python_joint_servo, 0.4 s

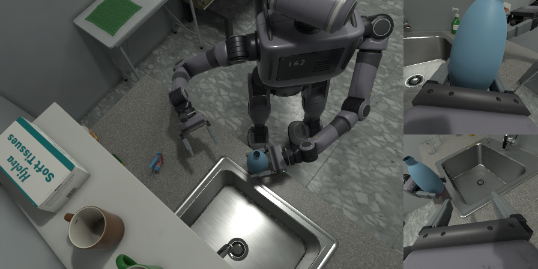R joints -27 51 53 127 -93 66 -14, 392 -423 142, 80 33 -49, 36 -93 -3, 90. L joints 49 -11 -54 65 -92 38 -54, 466 -252 84, 8 -98 -17, -100 -8 0, 76. Torso joints 381. Camera 793 -303 1126, -42 -11 -90, 6 99 -15
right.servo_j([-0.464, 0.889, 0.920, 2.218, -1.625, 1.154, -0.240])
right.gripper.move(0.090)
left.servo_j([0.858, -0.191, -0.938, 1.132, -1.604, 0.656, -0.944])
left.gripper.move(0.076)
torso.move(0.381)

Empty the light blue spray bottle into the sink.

right.servo_j([-0.244, 1.038, 0.633, 2.095, -1.272, 1.111, -0.557])
left.servo_j([0.848, -0.203, -0.909, 1.108, -1.551, 0.678, -1.001])
left.gripper.move(0.069)
